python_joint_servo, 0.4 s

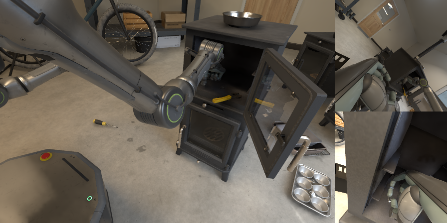R joints 35 15 71 22 -61 9, 810 -265 514, 9 21 -97, 100 -2 9, 0, tips 12 45 127, 30 62 129, 8 54 83, -12 49 74, -26 48 67. L joints 5 4 96 86 -52 14, 580 72 603, 0 -100 0, -100 0 1, 19, tips 20 -30 128, 20 -82 130, 7 -51 88, -12 -48 78, -26 -47 71. Torso joints 461. Camera 56 -580 921, 66 46 -59, 59 -81 3
right.servo_j([0.607, 0.260, 1.237, 0.378, -1.070, 0.164])
right.gripper.move(0.000)
right.move_thumb(0.012, 0.045, 0.127)
right.move_index(0.030, 0.062, 0.129)
right.move_middle(0.008, 0.054, 0.083)
right.move_ring(-0.012, 0.049, 0.074)
right.move_little(-0.026, 0.048, 0.067)
left.servo_j([0.082, 0.075, 1.680, 1.495, -0.906, 0.243])
left.gripper.move(0.019)
left.move_thumb(0.020, -0.030, 0.128)
left.move_index(0.020, -0.082, 0.130)
left.move_middle(0.007, -0.051, 0.088)
left.move_ring(-0.012, -0.048, 0.078)
left.move_little(-0.026, -0.047, 0.071)
torso.move(0.461)

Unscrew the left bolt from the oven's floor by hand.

right.servo_j([0.608, 0.260, 1.232, 0.379, -1.066, 0.163])
right.gripper.move(0.007)
right.move_thumb(0.015, 0.037, 0.128)
right.move_index(0.028, 0.071, 0.129)
right.move_middle(0.007, 0.054, 0.083)
right.move_ring(-0.012, 0.049, 0.073)
left.gripper.move(0.020)
left.move_index(0.020, -0.082, 0.129)
left.move_little(-0.026, -0.047, 0.070)
